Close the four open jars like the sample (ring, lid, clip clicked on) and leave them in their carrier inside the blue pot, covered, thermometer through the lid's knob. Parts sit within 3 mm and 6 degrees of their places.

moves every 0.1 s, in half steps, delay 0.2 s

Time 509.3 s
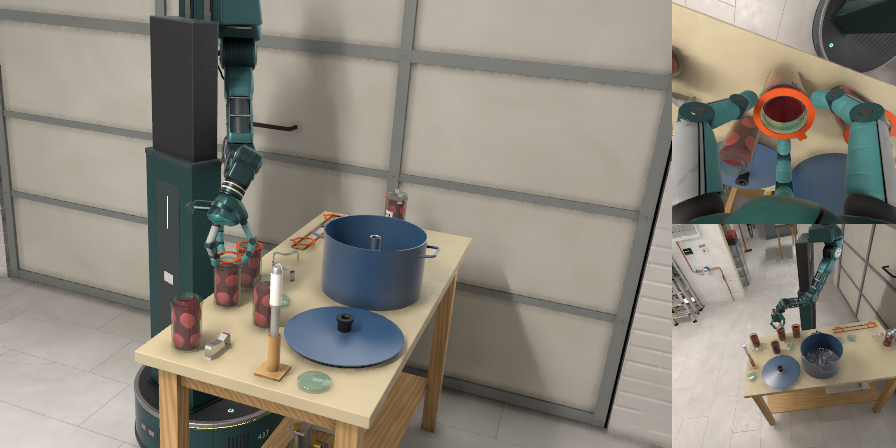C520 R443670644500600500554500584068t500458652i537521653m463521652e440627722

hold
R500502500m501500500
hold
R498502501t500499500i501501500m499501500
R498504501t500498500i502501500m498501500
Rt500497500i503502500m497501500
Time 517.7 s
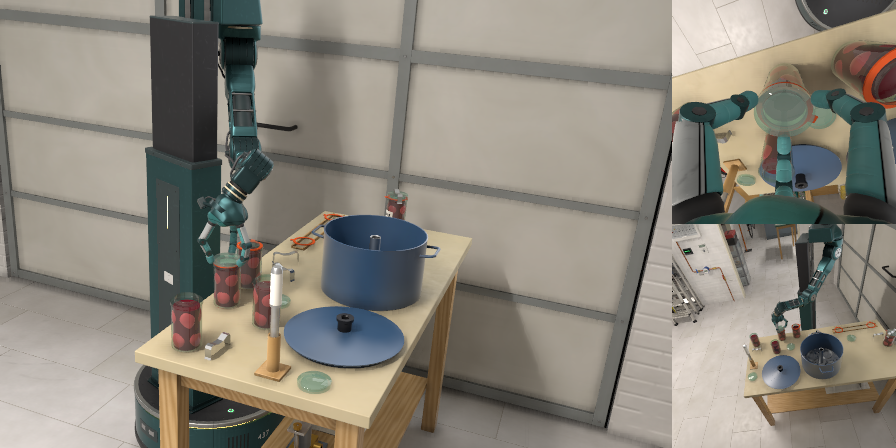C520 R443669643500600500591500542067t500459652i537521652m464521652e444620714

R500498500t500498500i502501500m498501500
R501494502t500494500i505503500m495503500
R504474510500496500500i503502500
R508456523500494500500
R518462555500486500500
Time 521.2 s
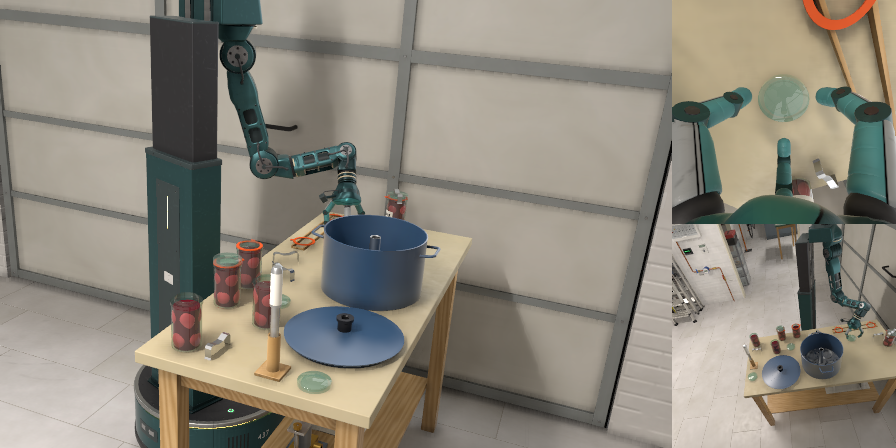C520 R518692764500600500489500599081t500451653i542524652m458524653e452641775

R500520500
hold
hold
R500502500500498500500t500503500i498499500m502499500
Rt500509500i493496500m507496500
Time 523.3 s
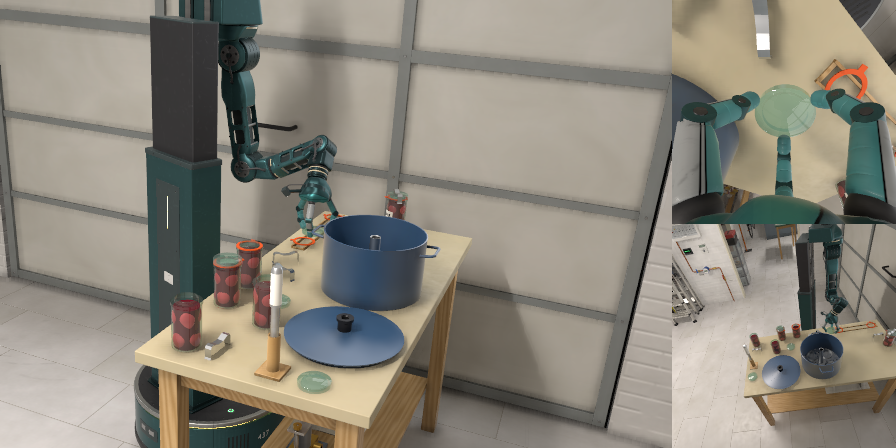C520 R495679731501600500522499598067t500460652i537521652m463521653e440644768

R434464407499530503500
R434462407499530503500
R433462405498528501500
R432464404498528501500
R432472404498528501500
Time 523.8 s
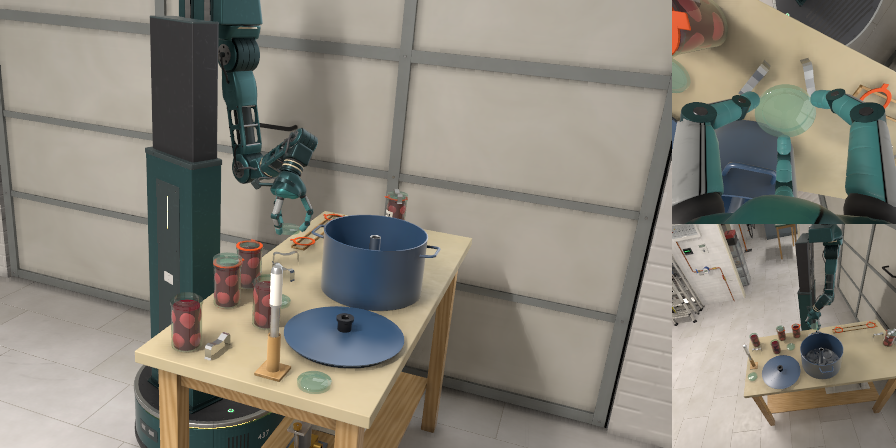C520 R474668703501600501550499586067t500460652i537521652m463521653e442642759

R434480407498528501500
R444488419498524501500
R458494437499518503500
R476498466499510503500
R494498490
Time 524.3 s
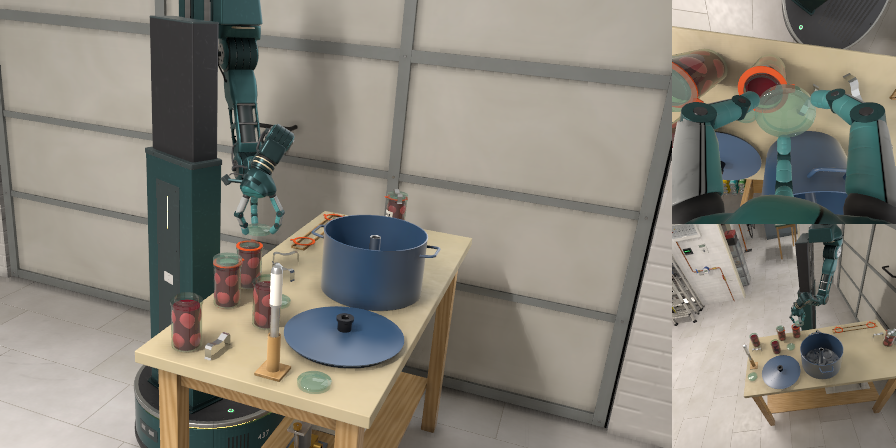C520 R456661679501600500571499571067t500460652i537521652m463521653e444637742

hold
R501498502497500499500
hold
hold
R499520498501500502500
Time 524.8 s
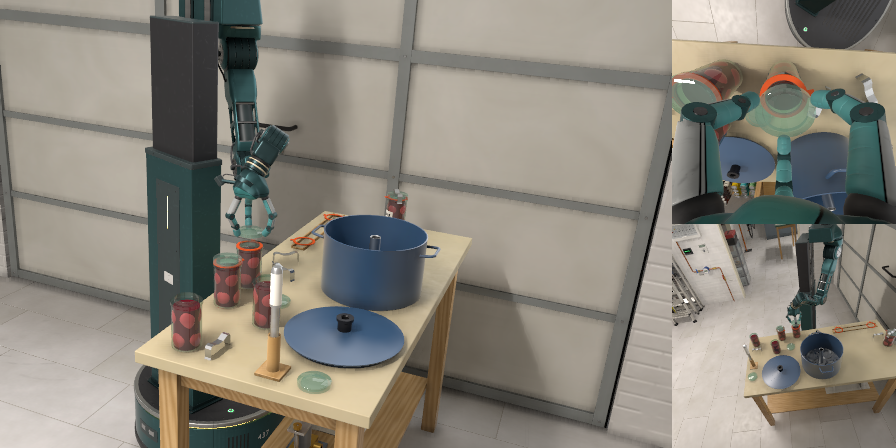C520 R453661674500600500574500568067t500460652i537521652m463521653e444636739

R498538497
R499538498
R497528499
R498516501
hold
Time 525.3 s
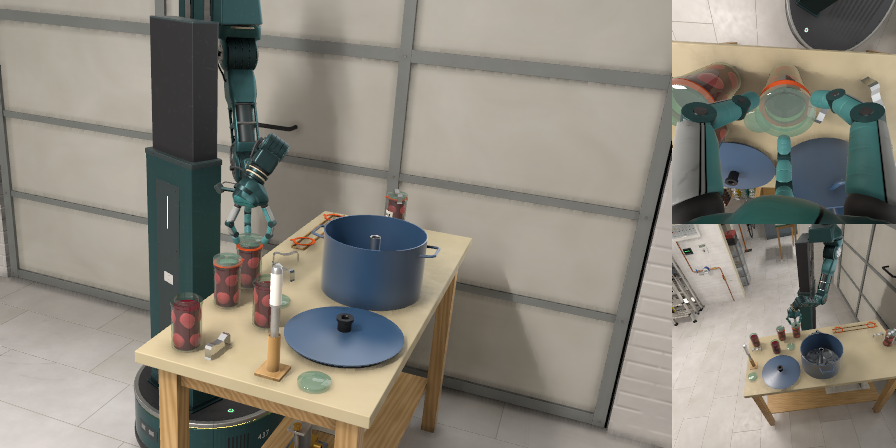C520 R453667674500600500574500568067t500460652i537521652m463521653e443637741

hold
Rt500506499i492496498m509495498
Rt500502500i497499500m503498500
R500498500500498500500t500499500i501500500m499500500
Rt500499500i501501500m499501500
R500498500t500498500i501501500m498501500
R501494502t500498500i502501500m498501500
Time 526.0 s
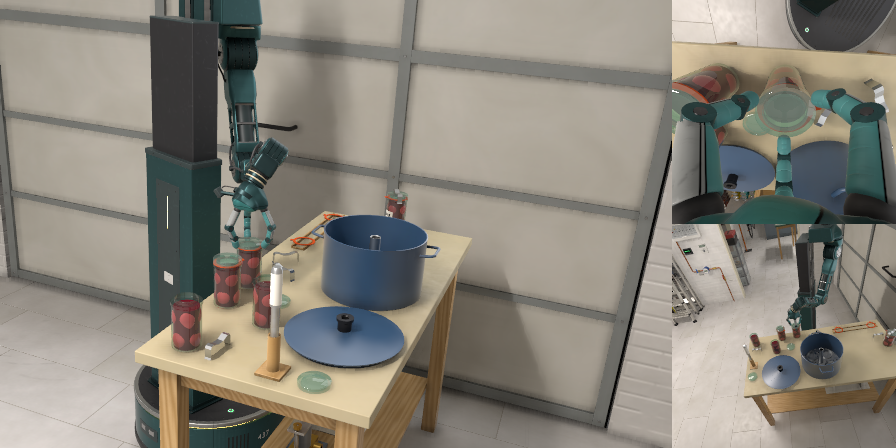C520 R453669674500600500573500568068t500459653i538522653m463522653e442638742

R503472505499496503500t500494500i504503500m496503500
R509454514498488504500t500489500i509505500m491505500
R520466532494474506500t500486500i511507500m489506500
R531488549489462509500i508505500
R536500560486454509500
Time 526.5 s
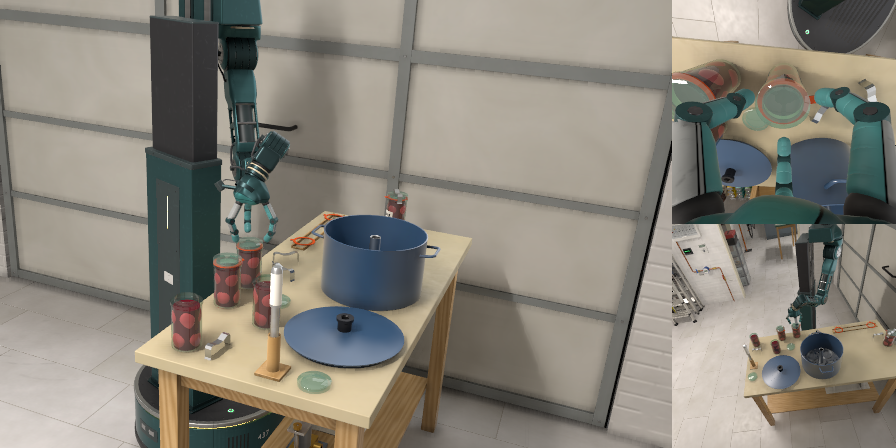C520 R454663675499600499570502571080t500452653i542524653m458524653e443637741

R539508565485450507500
R539518565485448507500
R538528564484448505500
R537540562483448503500
R538548564482450502500
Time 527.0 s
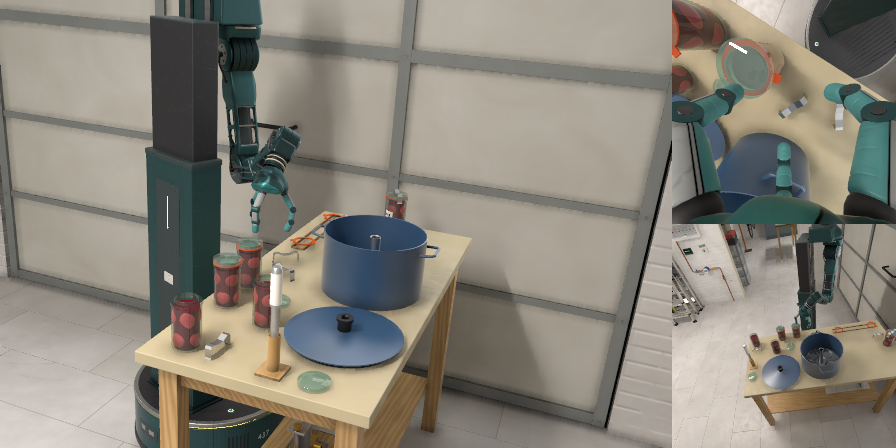C520 R463663691494599484533517593099t500442653i550529653m450529653e438643761

R538552564483450499500
R534552561483450496500
R529546553488458496500
R523536540491468496500
R513520520495482496500
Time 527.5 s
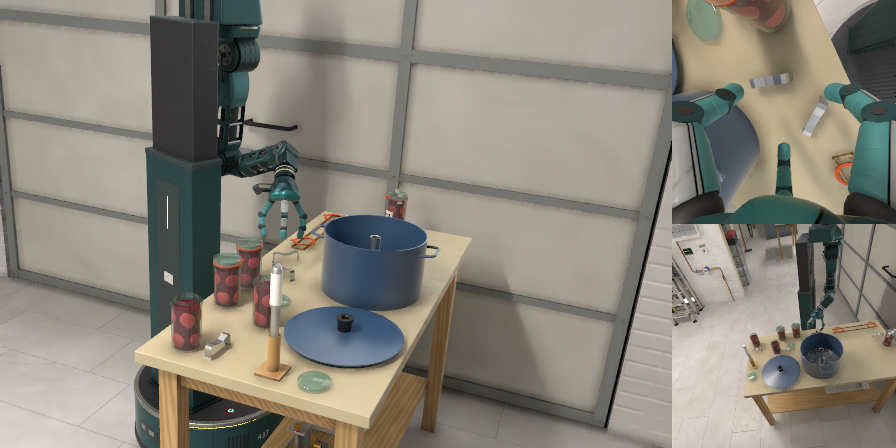C520 R474676707504594467486533593099t500442653i550529653m450529653e418643781

R504508507
hold
hold
R499528498
R499554498
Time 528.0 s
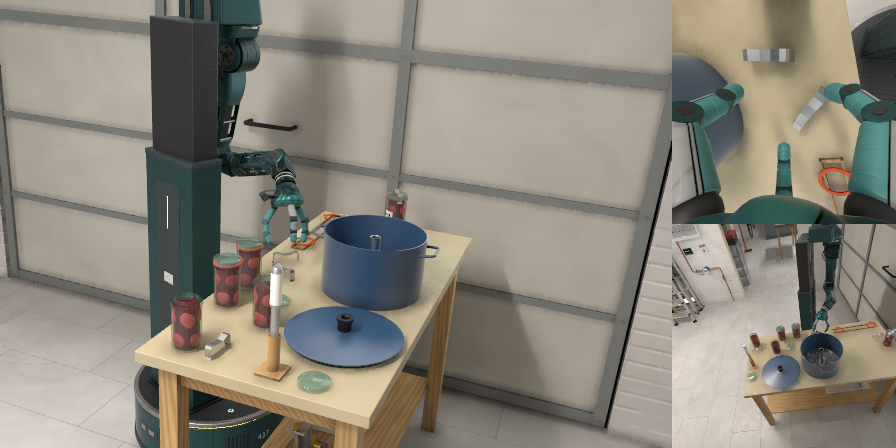C520 R477681713511593464473538588099t500442653i550529653m450529653e411641784

R500558500
R500548500
R500526500
R500508500
hold
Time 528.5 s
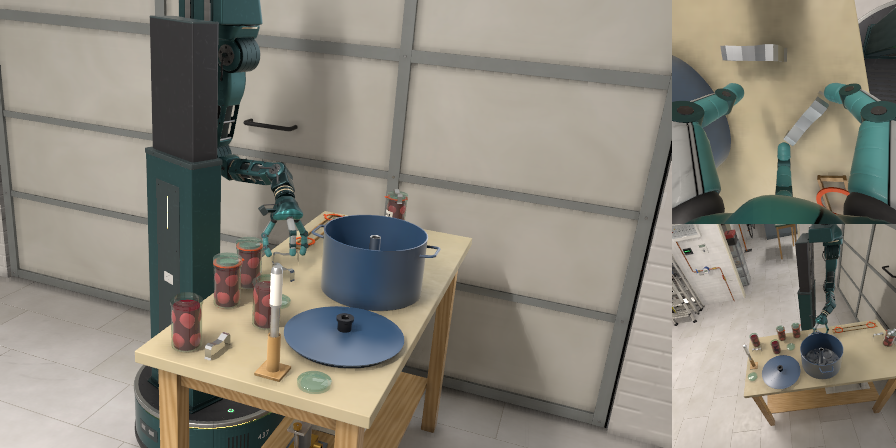C520 R477692713511593464473537589099t500442653i550529653m450529653e411641785

hold
R500498500500498500500t500503500i498499500m502499500
Rt500509500i493496500m506496500
Rt500512500i490494500m510494500
Rt500511500i490494500m510494500
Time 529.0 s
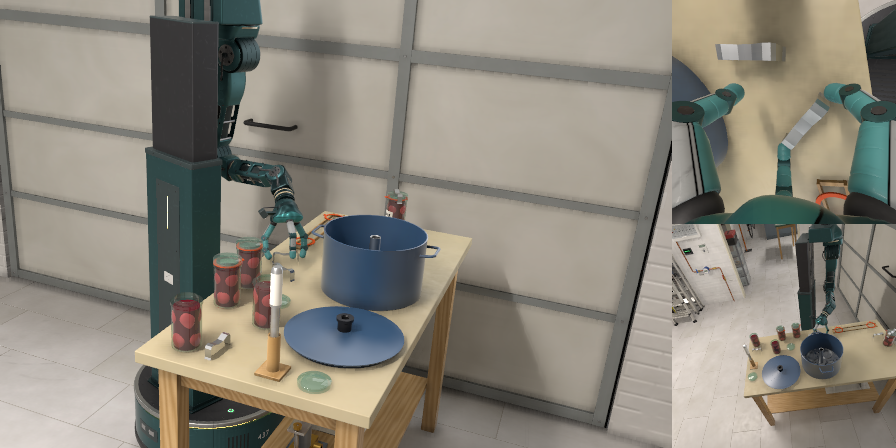C520 R477693713511593464472538588097t500444653i550529653m450529653e410641785

Rt500511500i501500500m499500500
Rt500512500
Rt500512500
R500496500t500502499i495497499m505497499
R497472495500504500500t500508496i480489496m520489496
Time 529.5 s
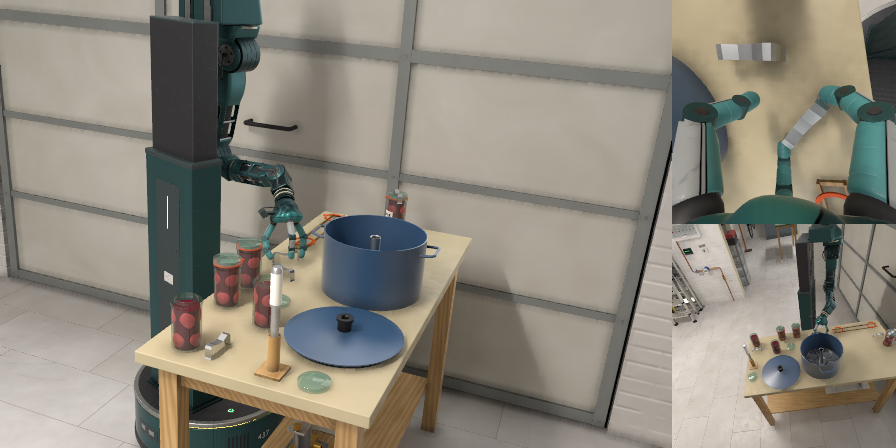C520 R477693713511593464472538588080t500460653i546526653m454527653e410641785

R491448486500510500500t500519491i465480489m534480489
R479438466500526500500t500527487i457475482m543475482
R465436444500542500500t500519491
R461438435501550502500t500507497
R460442433501552502500t500498502i458476482
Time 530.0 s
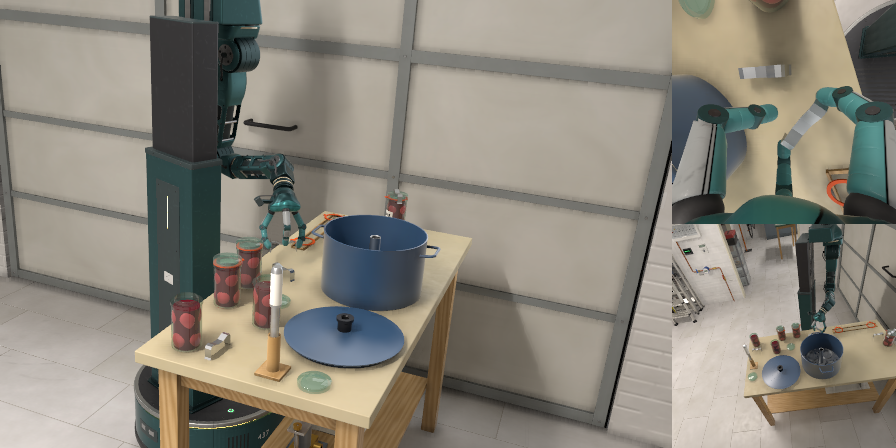C520 R475684709508593463481538591061t500483644i542524652m456525652e413642784

R459442431499554503500t500497503
R456442431498554501500
R457444432498552501500t500500501
R457444432501552502500t500501499
R459452431501552502500
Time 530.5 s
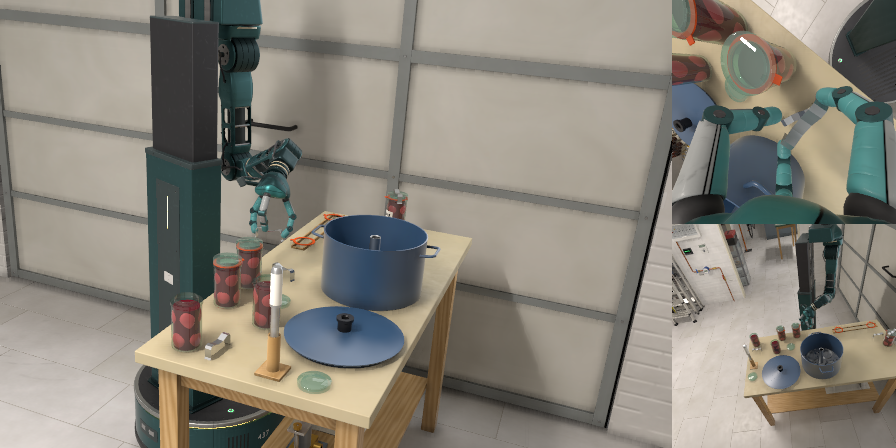C520 R463667691490593464526537589057t500488643i542524652m457525652e430644772

R460464433499552503500
R465484444499544503500
R474500459498532501500
R486504478498516501500
hold
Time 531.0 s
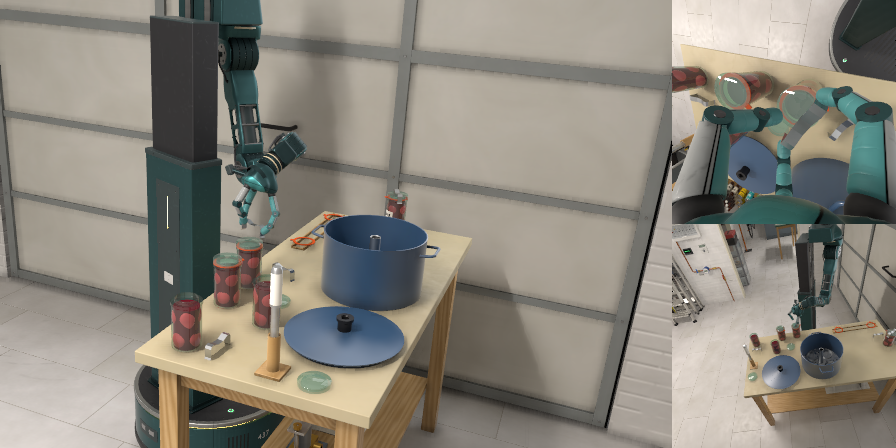C520 R451657672474593474565537566057t500489642i542524652m457525652e445640750

R500500500500500500500
hold
R500500500
R498514501
R498536501
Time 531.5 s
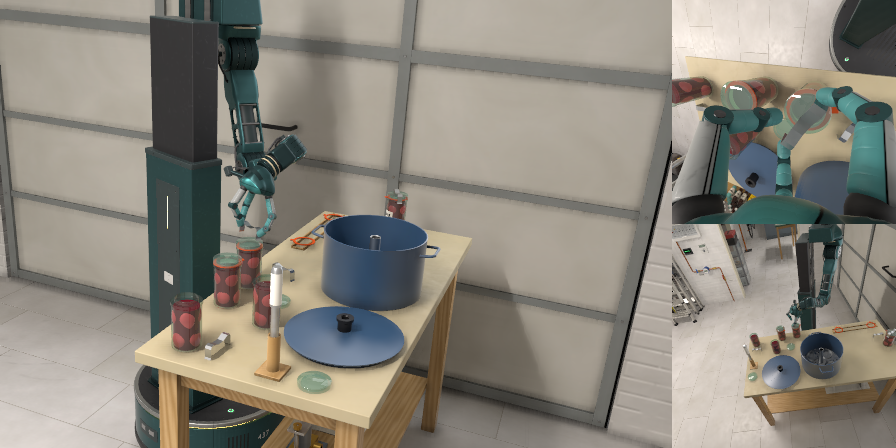C520 R449657670472593475568538563057t500489642i542524652m457525652e446639747

R497544502
R498536501
R500526500
R500522500
R500520500
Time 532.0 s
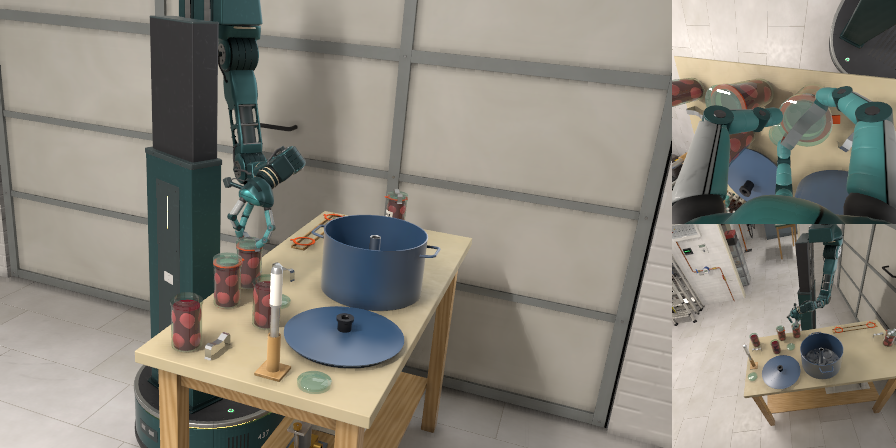C520 R449666671472593475568538563056t500489642i542524652m457525652e444640749

R498524501t500500501
R498526501
hold
Ri459476483
R498524501501500502500t500500499
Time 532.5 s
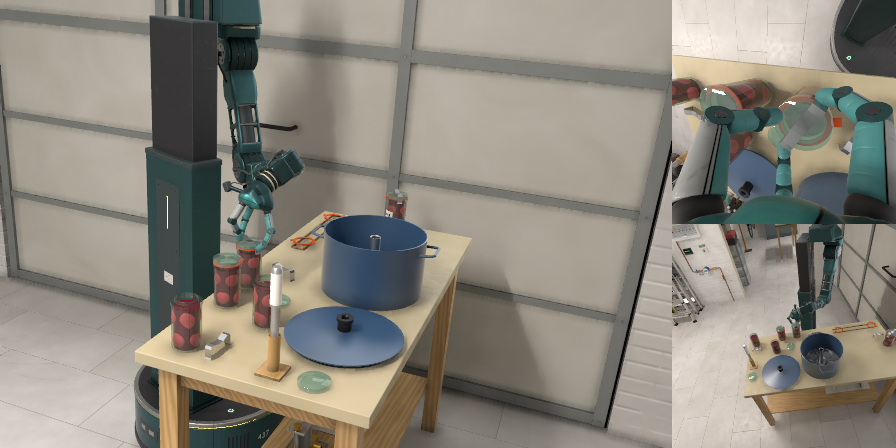C520 R449668670473593474568537563056t500489643i542524651m456525651e444640750

hold
hold
hold
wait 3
R500508500
R500492500
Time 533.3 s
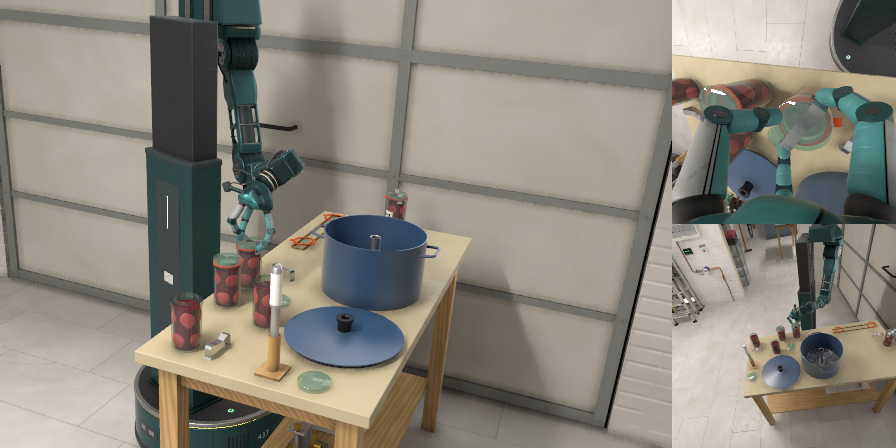C520 R449668670474593474569537563056t500489642i542524651m456525651e444640750

R504470500499498503500t500500501
R512444500498496501500
R536422496498486501500
R558416494498478501500
R571420493499474498500
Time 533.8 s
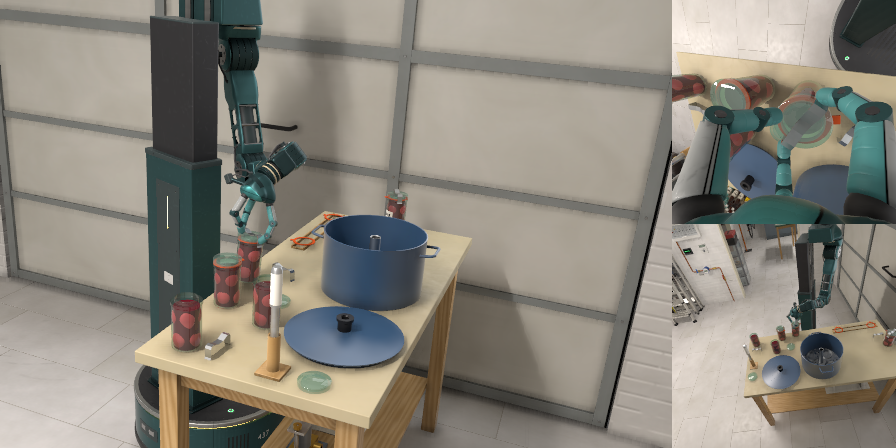C520 R451660670473593474567537565057t500489643i542524652m457525652e445640748

R577424494500470500500
R579424495500470500500
R577424498501470497500
R575422502501468497500
R575424507500468500500
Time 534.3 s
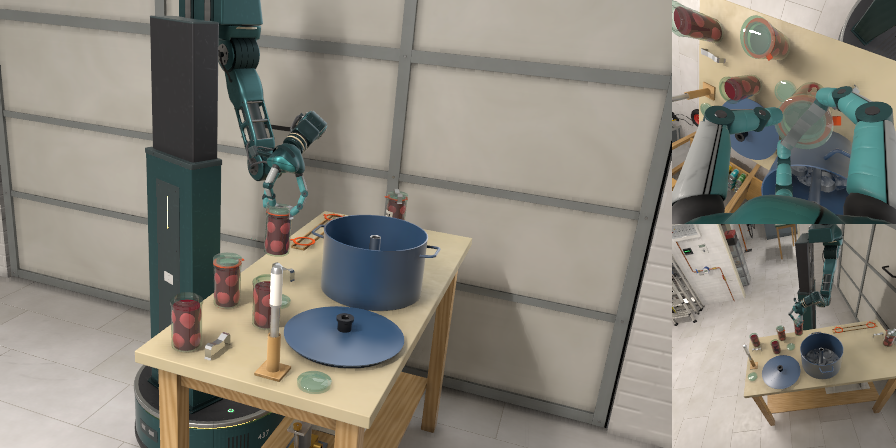C520 R472639668481593468547538580056t500489643i542524652m457525652e456634741

R580430511500468500500
R584442518502466499500
R591464528501460497500
R593484535501458497500
R592500544502458499500
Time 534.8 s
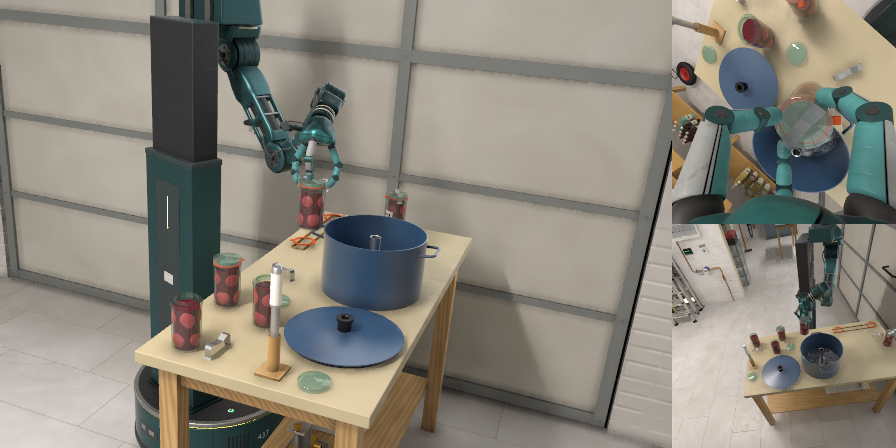C520 R495622671492593463519538591056t500489643i542524652m457525652e469626736

R588514549500460500500
R577538546499464498500
R567560545501468497500
R558572544502470499500
R555576541502472499500
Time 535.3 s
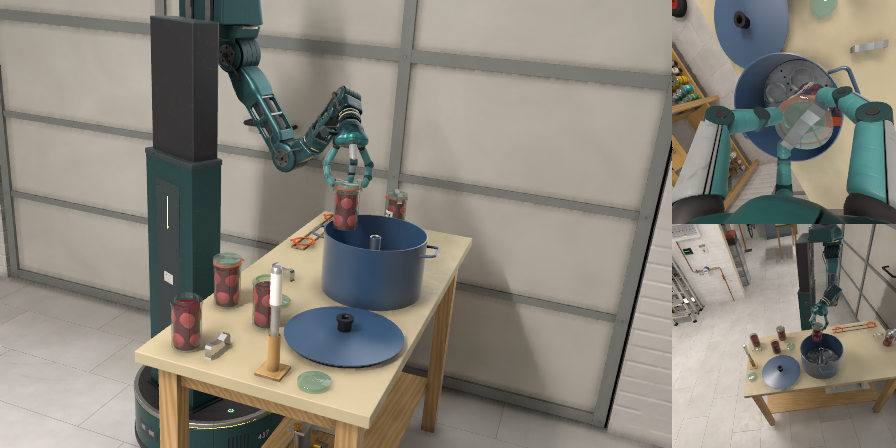C520 R519628683506593462484538591056t500489643i542524652m457525652e474627744

R543582534502478499500
R529586527502486499500
R514578515502492499500
R502560503
R497532499499500498500
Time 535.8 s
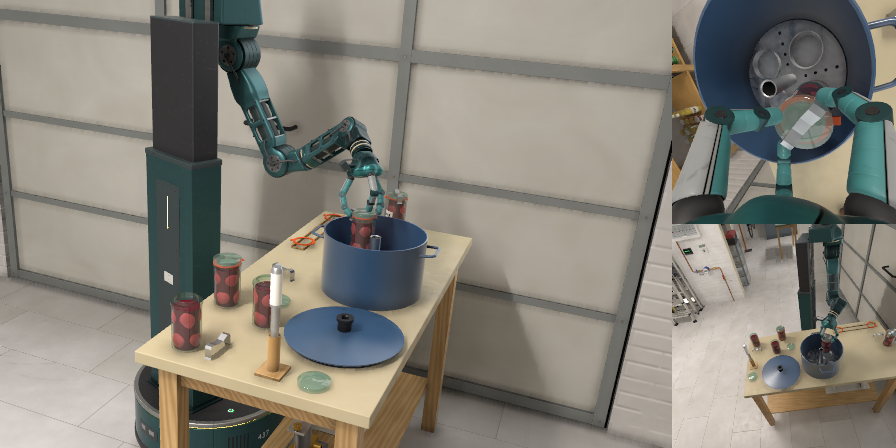C520 R532651692513593465466537587056t500489643i542524652m457525652e467634753

hold
hold
hold
hold
hold
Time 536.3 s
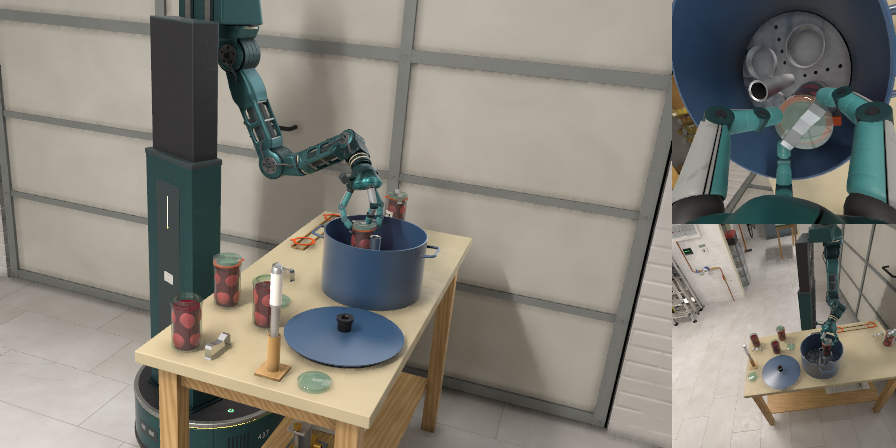C520 R532657692514593465466538586056t500489643i542524652m457525652e463636755

hold
hold
hold
hold
hold
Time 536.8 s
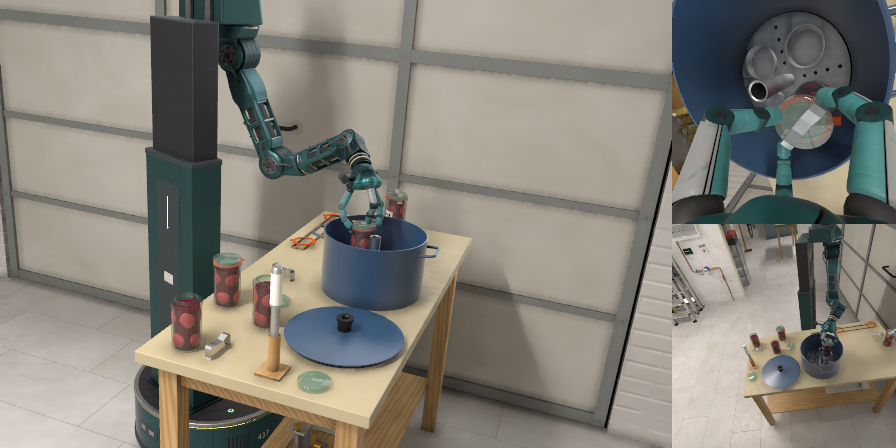C520 R532657692514593465466538586056t500489643i542524652m457525652e463636755

hold
hold
hold
hold
hold
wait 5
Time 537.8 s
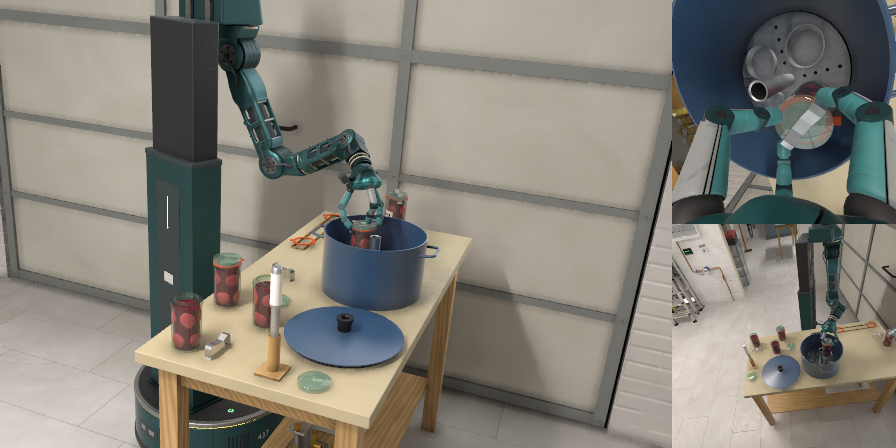C520 R532657692514593465466538586056t500489643i542524652m457525652e463636755

hold
R498508504
R499520506
R498524504501500502500
R499518503
R498518501
R498516501
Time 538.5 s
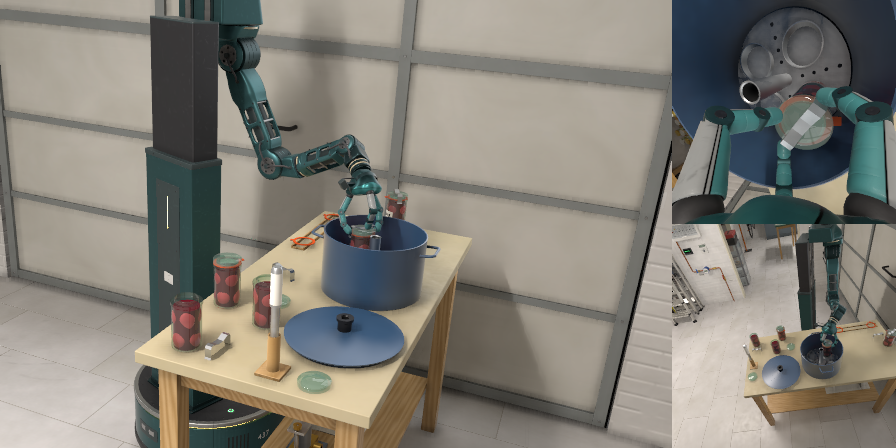C520 R532662693513593465466537586056t500489643i542524652m457525652e462636756

R498508501
hold
hold
Ri493496499m507496499
Ri518511499m485509500
Ri520512498m480512498
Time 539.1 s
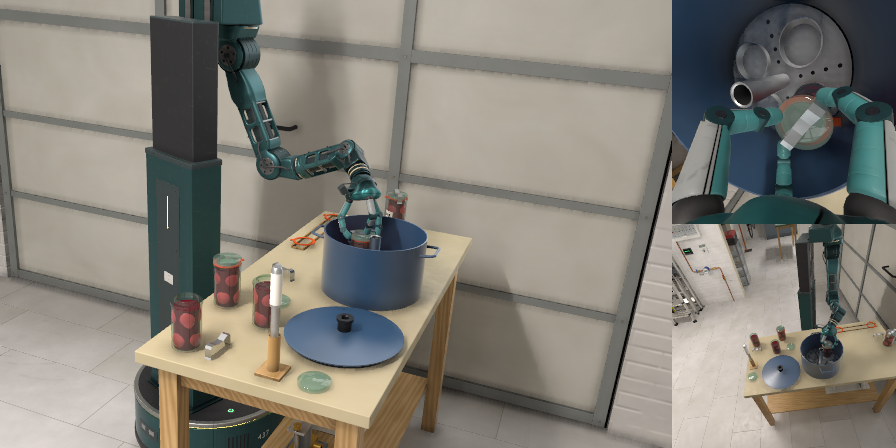C520 R532665693513593465466537586057t500489643i542524652m456525652e461637757

Ri520512498m480512498
Ri503502500m497502500
Ri492496501m508495501
R500502500i489494502m512493502
Ri492495501
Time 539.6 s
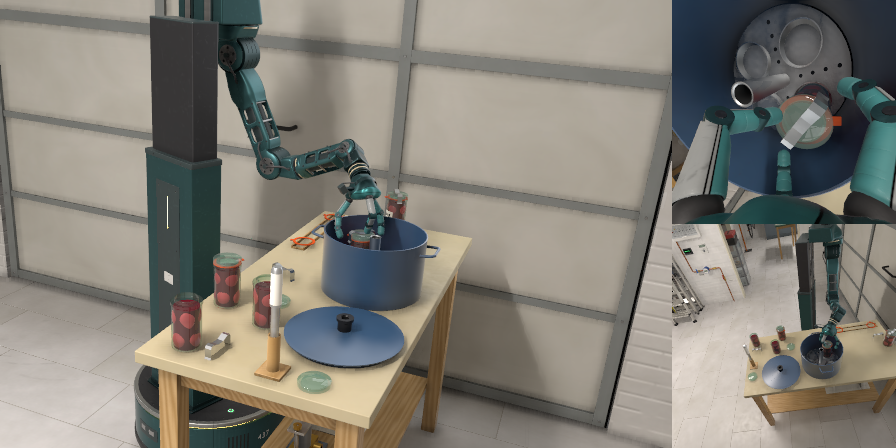C520 R531665693513593465466537586084t500489643i560535651m439535651e461637757

hold
Rm502499500
hold
hold
R500476500
R500450500
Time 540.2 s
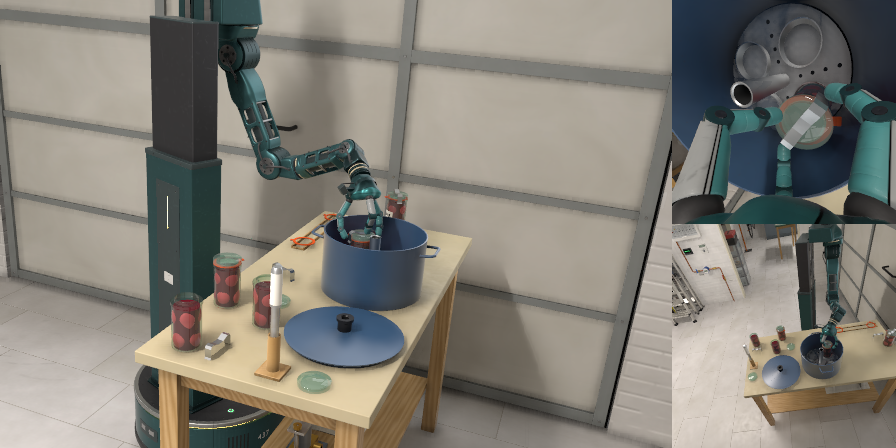C520 R531665693513593465466537586068t500489643i551529652m450529653e461637757

R500436500
R500438500
R500460500
hold
hold
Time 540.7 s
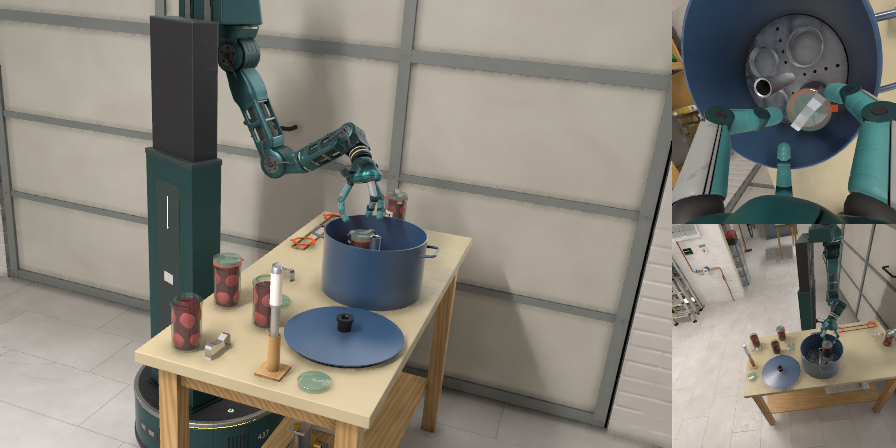C520 R532652693514593465466538586068t500489643i550529652m450529653e465635755

hold
R493492530504502502500t500462510i492495500m508495500
R485486562508502505500t500458510i497498500m503498500
R478494592509502506500t500460506i501501500m498501500
R474506611511504510500
R473520619512506511500
